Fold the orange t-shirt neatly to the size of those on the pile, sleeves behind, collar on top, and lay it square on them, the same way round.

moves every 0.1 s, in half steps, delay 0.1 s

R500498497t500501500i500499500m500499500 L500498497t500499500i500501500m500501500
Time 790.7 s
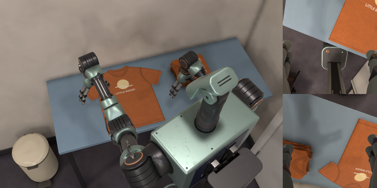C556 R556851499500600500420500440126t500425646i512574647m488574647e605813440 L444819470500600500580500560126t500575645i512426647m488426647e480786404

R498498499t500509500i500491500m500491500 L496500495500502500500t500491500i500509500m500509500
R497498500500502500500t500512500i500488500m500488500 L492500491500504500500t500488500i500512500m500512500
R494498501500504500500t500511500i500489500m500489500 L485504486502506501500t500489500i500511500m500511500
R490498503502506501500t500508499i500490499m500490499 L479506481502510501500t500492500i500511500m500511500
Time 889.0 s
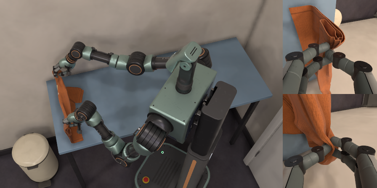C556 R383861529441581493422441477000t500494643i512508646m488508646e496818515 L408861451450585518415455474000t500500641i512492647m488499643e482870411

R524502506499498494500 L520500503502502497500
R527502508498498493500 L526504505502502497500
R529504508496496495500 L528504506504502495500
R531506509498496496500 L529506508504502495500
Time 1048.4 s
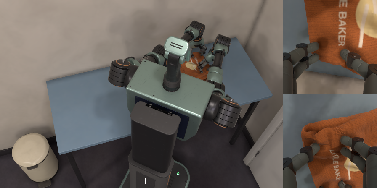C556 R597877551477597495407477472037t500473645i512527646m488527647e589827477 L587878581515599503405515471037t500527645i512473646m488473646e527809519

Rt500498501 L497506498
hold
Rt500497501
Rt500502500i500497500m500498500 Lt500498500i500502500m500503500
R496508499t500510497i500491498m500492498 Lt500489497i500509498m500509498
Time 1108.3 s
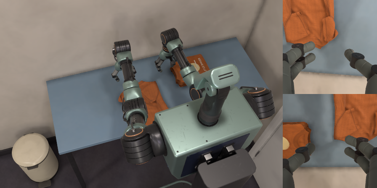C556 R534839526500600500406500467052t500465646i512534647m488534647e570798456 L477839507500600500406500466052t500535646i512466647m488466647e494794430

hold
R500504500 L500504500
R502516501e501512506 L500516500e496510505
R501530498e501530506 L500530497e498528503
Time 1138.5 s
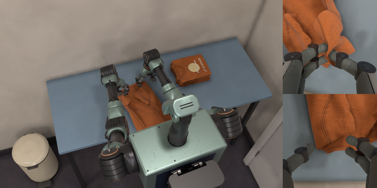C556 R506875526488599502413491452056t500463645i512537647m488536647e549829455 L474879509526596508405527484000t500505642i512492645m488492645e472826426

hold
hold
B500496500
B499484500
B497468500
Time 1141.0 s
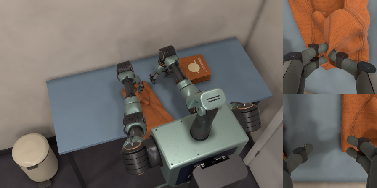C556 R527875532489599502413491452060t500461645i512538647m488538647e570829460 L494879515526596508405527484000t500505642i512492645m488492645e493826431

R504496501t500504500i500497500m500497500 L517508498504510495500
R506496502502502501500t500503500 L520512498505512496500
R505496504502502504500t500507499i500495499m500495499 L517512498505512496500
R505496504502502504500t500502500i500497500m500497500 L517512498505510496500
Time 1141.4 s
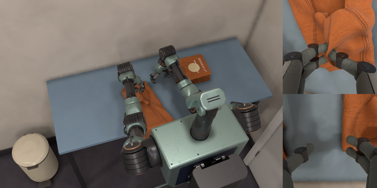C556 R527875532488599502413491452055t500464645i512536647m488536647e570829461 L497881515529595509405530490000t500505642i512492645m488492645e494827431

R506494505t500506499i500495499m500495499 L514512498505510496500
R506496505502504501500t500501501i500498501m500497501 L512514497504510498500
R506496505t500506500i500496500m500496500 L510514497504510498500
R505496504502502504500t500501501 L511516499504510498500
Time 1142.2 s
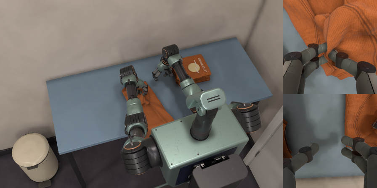C556 R529874535485599504411488455035t500474644i512526646m488527646e573829461 L502888516533594510406532505000t500505642i512492645m488492645e494827431

L502500497503502500500t500503501i500500499m500499499
L500498497t500513503i500491501m500491501
Lt500514504i500490502m500490502
Lt500513503i500490502m500490502
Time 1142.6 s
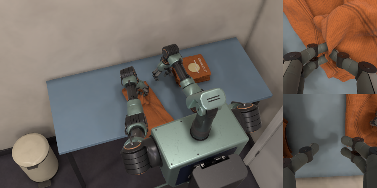C556 R529874536485599504411488455038t500472645i512527647m488527646e573829462 L502889516533594510406532508002t500509643i512490645m488490645e495827431

Lt500505501i500496501m500495501
Lt500501500m500499500
Lt500502500i500497500m500497500
hold
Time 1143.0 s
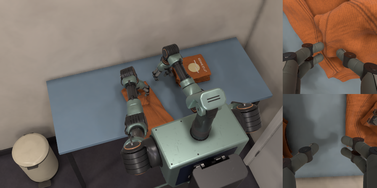C556 R529874536485599504411488455039t500472645i512528647m488527646e573829462 L502889516533594510406532508023t500521645i512481647m488481647e495827431

hold
hold
Lt500504500i500496500m500497500
Lm500497500
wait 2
Lt500503500i500498500m500497500
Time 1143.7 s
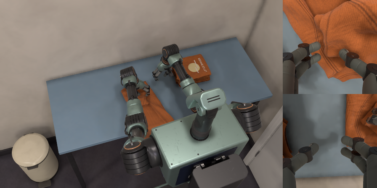C556 R529874536485599504411488455039t500472645i512528647m488527646e573829462 L502889516533594510406532508033t500526646i512475647m488476647e495827431

Lt500502500
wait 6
L502498497
hold
hold
hold
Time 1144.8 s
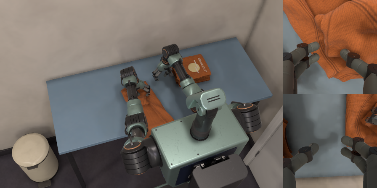C556 R529874536485599504411488455039t500472645i512528647m488527646e573829462 L503890516533594510406532508036t500527646i512474647m488474647e495827431

R498498496i500499500 L500494497498498499500
R493500492 L500490497498496499500
R489504489499502502500t500504499i500496499m500497499 L497486498498494499500
R485506486497502500500t500503500i500497500m500497500 L495482496497492500500m500501500
R482508484t500504499i500496499m500496499 L491482495497490500500
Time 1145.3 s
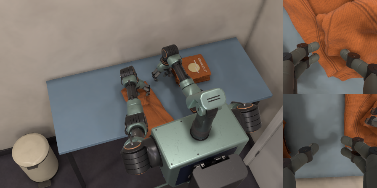C556 R528875535484599504411488456038t500472645i512526647m488527646e572829461 L502888516534594510406533505036t500527646i512474647m488474647e495827431

R481508485498500499500t500510497i500491498m500492498 L491482495497490500500t500499500i500501500
R481510485t500501500i500499500m500499500 L486486495494488501500
R481508488498502499500t500506499i500495499m500495499 L485488496494486501500m500501500
R483508487497502500500t500498502i500500501m500500501 L485490496495486504500t500499500
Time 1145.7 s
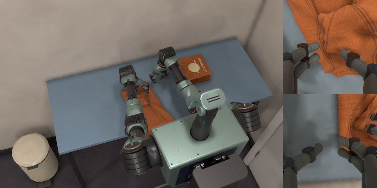C556 R524877532485599502411487456024t500480643i512520645m488521645e570829460 L500885515532594510406533496035t500527646i512474647m488474647e494828431

R481508488t500502500i500498500m500499500 L484494495495486504500t500497500i500503500m500503500
R481508485498500499500t500509498i500493499m500493499 L482494494494486505500t500495499i500505499m500504499
R480508487t500502501i500497501m500497501 L475496493492484507500t500497500i500504500m500504500
R481510488500502497500t500501502 L472496494493484509500t500496499i500504499m500504499
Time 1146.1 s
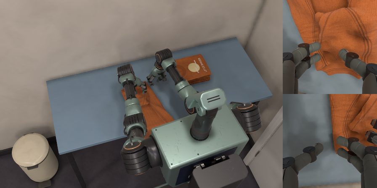C556 R520879529485599501411487457020t500482644i512518646m488519645e567828459 L496884515529595509406530485030t500524645i512477647m488477647e493828431

R481510488500502497500t500498502i500501501m500501501 L469496491493482512500t500490497i500508498m500509498
R481510488500500497500t500509497i500493498m500494498 L468494493493482515500t500496500i500505500m500505500
R483508489500500497500t500501500i500499500m500499500 L468496493492482514500t500498501
R486506492t500506498i500495499m500495499 L475498493493486512500t500499502i500503501m500503501
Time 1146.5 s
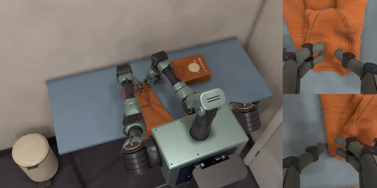C556 R516882527487599500410489458015t500484645i512515646m488516646e565827458 L490884513520598507407521471015t500516644i512484646m488484646e493827431

R492504494501502498500t500498502i500500501m500500501 L482498494495490509500t500497501
R496500495t500504499i500497499m500497499 Lt500495498i500505498m500505498
Rt500511495i500491496m500492497 Lt500498500i500501500m500501500
Rt500501500i500499500m500499500
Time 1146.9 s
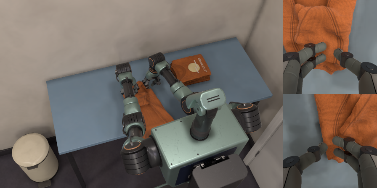C556 R514883526489599501410490459009t500487645i512512646m488514646e563826458 L485884513514599504408514463011t500514645i512487646m488487646e492826431

Rt500495503i500503502m500502502 Lt500501501
Rt500492504
hold
R504498498
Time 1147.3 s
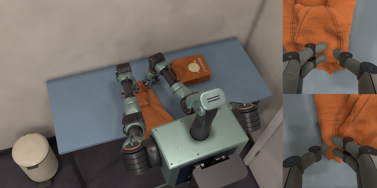C556 R514883526489599501410490459008t500487645i512512646m488513646e563826458 L485884513514599504408514464011t500514645i512486646m488486646e492826431

hold
hold
hold
L500498497 B504502500
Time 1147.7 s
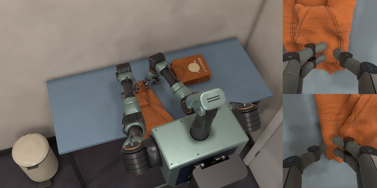C556 R514883526489599501410490459010t500486646i512513647m488513647e563826458 L485884513514599504408514464011t500514645i512486647m488486647e492826431

B514506500
B525512499
B530514499
B525512499
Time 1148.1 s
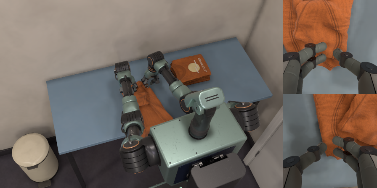C556 R511882529488599501410490459010t500486646i512513647m488513647e559826462 L482883516513599505408514464011t500514645i512486647m488486647e488826436

hold
hold
hold
hold
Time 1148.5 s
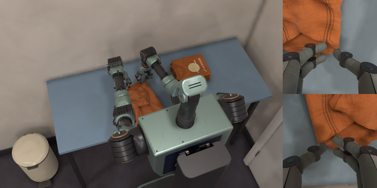C556 R504884536489599500409491459010t500486646i512513647m488513647e554827466 L475885523514599503408515464011t500514645i512486647m488486647e483827440

hold
hold
hold
hold
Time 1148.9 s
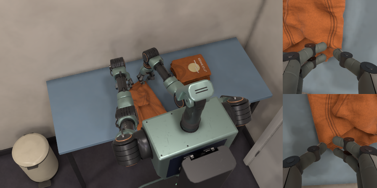C556 R506883535489599501409490459010t500486646i512513647m488513647e554826467 L477884522514599504408514464011t500514645i512486647m488486647e483826440

hold
hold
hold
R500502500 L500502500
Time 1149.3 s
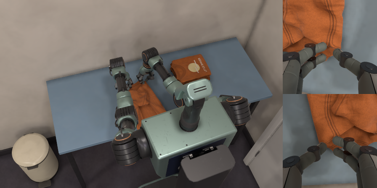C556 R506883535489599501409490459010t500486646i512513647m488513647e554826466 L477883521514599504408514464011t500514645i512486647m488486647e483827440

R501506498 L500506497
R501510496498500499500 L502508494499498502500
R502512494 L505512494499498504500
R502514494498498499500 L506516495
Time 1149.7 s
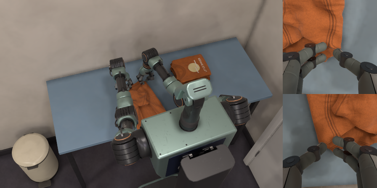C556 R505885535489599500409490459010t500486646i512513647m488513647e554826467 L477885521513599504408514463011t500514645i512486647m488486647e483827440

R502520494 L505520494499498504500
R502522494498498499500 L504520495499498504500
R501522493498498499500 L505520494499498504500
R501522493497498498500 L505520494499498504500
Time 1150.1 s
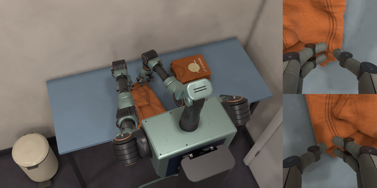C556 R506889534490600499410491458010t500486646i512513647m488513647e555825468 L477889521510599503408510462011t500514645i512486647m488486647e484827440

R502520494 L506520492499498504500
R501518496498500499500 L506518495500498503500
R502516494 L505516496500498503500
R501510496 L504510495500498503500
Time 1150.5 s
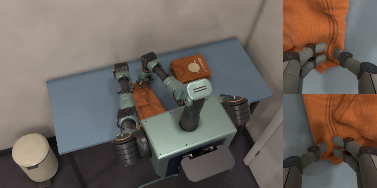C556 R505894534492600497410491457010t500486646i512513647m488513647e554823469 L478894520507600503408508461011t500514645i512486647m488486647e486827440

R501506496 L501506496
R501502496498500499500 L501502496
Rt500499500
hold
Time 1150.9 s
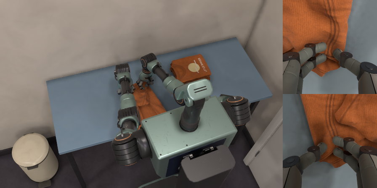C556 R505895533492600497410492457009t500487645i512513647m488513647e554822470 L479896520506600503409507460010t500514645i512486647m488486647e486827440

hold
Rt500498501 Lt500501501 B501501499
B508504495
Lt500501501 B521509487
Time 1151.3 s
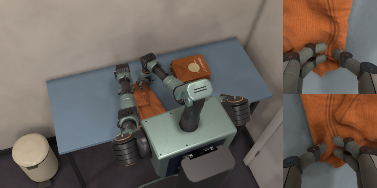C556 R505895533492600497410492457010t500486645i512513647m488513647e554822471 L479896520506600503409507460010t500514645i512486647m488486647e486827440

B535515477
B544519471
B547520469
B543519472
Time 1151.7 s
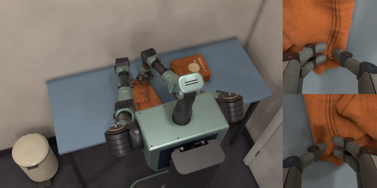C556 R505895545492600497408491463010t500486645i512513647m488513647e550821480 L478896533506600502406507465011t500514646i512486647m488486647e480827454

B534515477
Rt500497501i500501500 B520509486
Rt500496502 Lt500503501
Li500501500
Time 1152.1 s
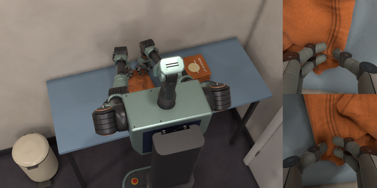C556 R504896561492600497405492469009t500487645i512513647m488513647e545822491 L476896551506600502404507472010t500513645i512486647m488486647e474827469

Rt500495502
hold
hold
Lt500501500
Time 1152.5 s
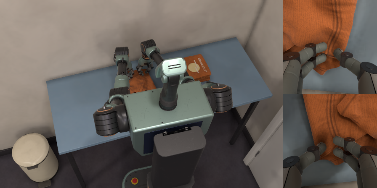C556 R505895559492600498405491469011t500485646i512513647m488513647e545822491 L477895549506600502404507472011t500515646i512487646m488486647e474828469

hold
Rt500498501
hold
hold
R501494498 L500494497
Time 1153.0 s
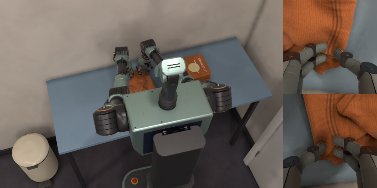C556 R505895560492600498405492469011t500485646i512513647m488513647e545822491 L477896550506600502404507472011t500515645i512487646m488486647e474827469

R501490498t500497501i500501500m500501500 L500490497i500499500m500499500
R500484497500502500500 L501484498t500502500
R501478496501502498500t500498500i500502500m500502500 L501478498500502500500t500502500i500497500m500498500
R502474494502502497500t500500499m500502500 L500476497500502503500t500501500
